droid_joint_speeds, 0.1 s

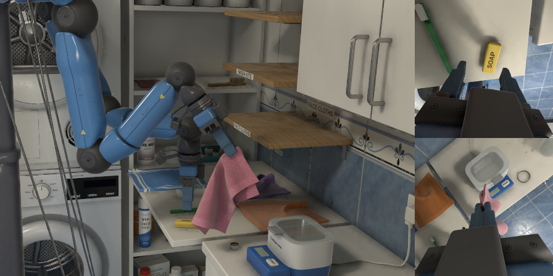R joints 32 2 140 1 -104 -1, 430 -428 293, 52 -30 -80, -50 -87 0, 4. L joints -52 28 67 0 -95 30, 398 -200 73, 0 0 -100, -38 -92 0, 64. Torso joints 804. Base. Camera -122 -1687 677, 35 90 -25, 94 -35 3

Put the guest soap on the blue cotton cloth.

[0.00, 0.00, 0.00, 0.00, 0.00, 0.00, 0.98, -0.04, 0.16, -0.45, -0.02, 0.25, 0.06, 0.36, 0.000, 0.000, 0.000, 0.00]
